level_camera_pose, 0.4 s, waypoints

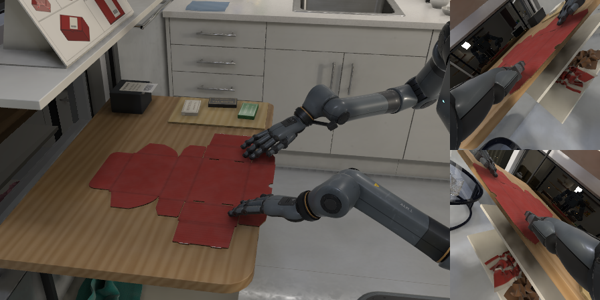R 156 725 1171, -20 98 -7, -92 -21 -33, 22, tips 57 103 74, 33 139 101, 6 144 110, -22 144 97. L 116 727 854, -19 98 11, 84 22 -49, 22, tips 57 -103 74, 33 -139 101, 6 -145 110, -22 -144 98. Base. Camera 1487, 0 51 86, 100 -1 0
R539681543480598493408479467022t500500500i500500500m500500500r500500500 L529682463481598511584522451022t500500500i500500500m500500500r500500500 B500500500

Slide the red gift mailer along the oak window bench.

R527679545481598494407480469025i501504495m500505496r500501500 L514679464483598512579521442024i501497497m500495495r500499499
